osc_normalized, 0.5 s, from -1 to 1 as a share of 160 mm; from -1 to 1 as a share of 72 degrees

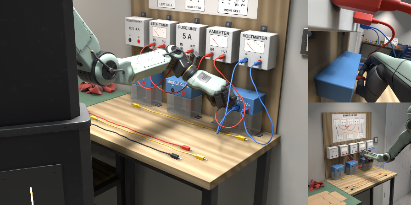R 299 -662 97, 2 -48 -88, -89 -40 20, 0, tips 18 43 128, 25 68 132, 8 54 76, -13 52 67. Base. Camera -955 -41 592, 91 -26 -33, -27 -96 0

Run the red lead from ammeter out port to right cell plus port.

[0.000, 0.000, 0.000, 0.000, 0.000, 0.000, 1.00, 0.000, 0.000, 0.000, 0.000, 0.000, 0.000, 0.000, 0.000, 0.000, 0.000, 0.000, 0.000, 0.000, 0.000, 0.000]
